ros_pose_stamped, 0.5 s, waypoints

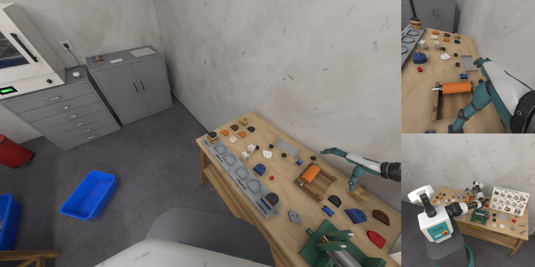R 442 -514 128, -6 34 -94, 94 34 7, 96, tips 15 -36 106, 21 130 107, 4 130 109, -13 131 105, -31 125 83. Base. Camera 74 7 687, 64 13 -76, 19 -98 -1
pose: {position: {x: 0.4419, y: -0.5136, z: 0.1283}, orientation: {x: -0.560, y: -0.809, z: -0.126, w: 0.123}}
gripper: {position: 0.0960}
thumb: {thumb_x: 0.0153, thumb_y: -0.0363, thumb_z: 0.1058}
index: {index_x: 0.0208, index_y: 0.1297, index_z: 0.1072}
middle: {middle_x: 0.0039, middle_y: 0.1298, middle_z: 0.1087}
ring: {ring_x: -0.0128, ring_y: 0.1309, ring_z: 0.1049}
little: {little_x: -0.0309, little_y: 0.1253, little_z: 0.0830}
base: {forward: 0.0000, left: 0.0000, turn_left: 0.000}

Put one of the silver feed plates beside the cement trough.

pose: {position: {x: 0.4431, y: -0.5129, z: 0.1281}, orientation: {x: -0.560, y: -0.810, z: -0.126, w: 0.122}}
thumb: {thumb_x: 0.0152, thumb_y: -0.0362, thumb_z: 0.1058}
index: {index_x: 0.0206, index_y: 0.1291, index_z: 0.1076}
middle: {middle_x: 0.0039, middle_y: 0.1300, middle_z: 0.1086}
ring: {ring_x: -0.0127, ring_y: 0.1311, ring_z: 0.1048}
little: {little_x: -0.0309, little_y: 0.1248, little_z: 0.0835}
base: {forward: 0.0214, left: -0.0060, turn_left: 0.271}
